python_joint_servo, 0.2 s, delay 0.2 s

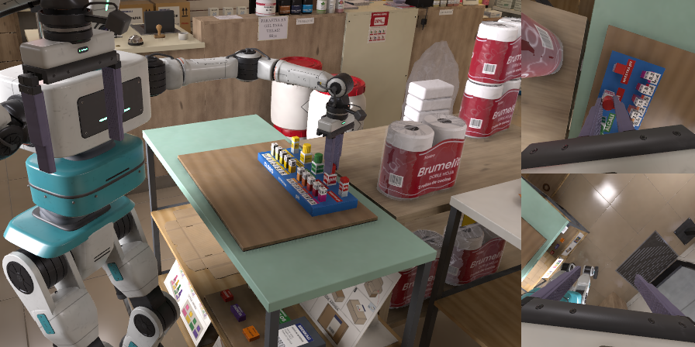R joints -20 141 44 75 -45 110 -158, 410 -332 457, 0 0 -100, 0 -100 0, 128. L joints 89 63 -91 65 -89 88 -10, 507 517 94, 0 0 -100, -20 -98 0, 25. Torso joints 343. Base. Camera 986 -836 788, -42 79 -45, 87 49 3
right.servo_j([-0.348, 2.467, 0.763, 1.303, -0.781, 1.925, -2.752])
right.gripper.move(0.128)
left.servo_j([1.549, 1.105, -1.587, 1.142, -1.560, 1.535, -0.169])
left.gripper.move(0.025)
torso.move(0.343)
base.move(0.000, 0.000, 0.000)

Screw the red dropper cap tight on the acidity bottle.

left.servo_j([1.539, 1.103, -1.575, 1.139, -1.566, 1.538, -0.553])
left.gripper.move(0.017)
